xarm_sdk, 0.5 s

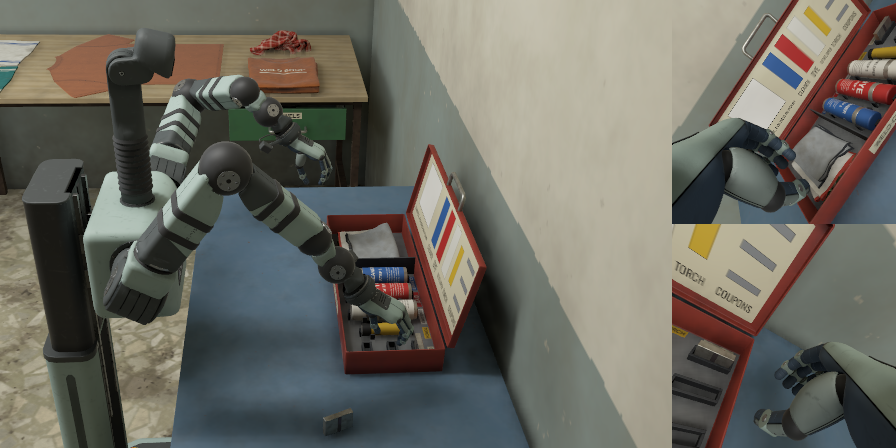R 553 -173 130, 10 15 -98, 93 -36 4, 36, tips 12 15 104, 18 64 105, 3 64 105, -11 65 102. L 425 299 225, 9 -2 -100, -98 17 -9, 23, tips 13 -21 104, 18 -57 105, 3 -57 105, -11 -57 103. Base. Camera 316 -1406 1132, 8 85 -52, 100 -8 3
right.set_servo_cartesian([552.6, -172.7, 129.6, 177.6, -10.3, 69.2])
right.set_gripper_position(382)
right.move_thumb(12.5, 14.9, 104.4)
right.move_index(18.0, 63.6, 105.2)
right.move_middle(2.9, 63.9, 104.9)
right.move_ring(-10.9, 64.6, 102.1)
left.set_servo_cartesian([425.3, 299.0, 224.7, -174.7, -0.1, -100.0])
left.set_gripper_position(241)
left.move_thumb(12.5, -21.5, 104.2)
left.move_index(17.5, -56.7, 105.3)
left.move_middle(3.4, -57.2, 105.3)
left.move_ring(-10.7, -57.5, 102.6)
base.move(0.0, 0.0, 0.0)

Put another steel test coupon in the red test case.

right.set_servo_cartesian([509.0, -224.9, 125.3, 179.8, -6.1, 50.3])
right.set_gripper_position(384)
right.move_thumb(12.6, 14.7, 104.5)
right.move_index(18.0, 63.7, 105.2)
right.move_middle(3.0, 63.6, 104.9)
right.move_ring(-10.8, 64.3, 102.1)
left.set_servo_cartesian([425.3, 299.0, 224.7, -174.7, 0.0, -100.0])
left.set_gripper_position(242)
left.move_thumb(12.5, -21.6, 104.2)
left.move_index(17.7, -57.5, 105.4)
left.move_middle(3.3, -57.1, 105.3)
base.move(-0.2, 0.0, 0.0)
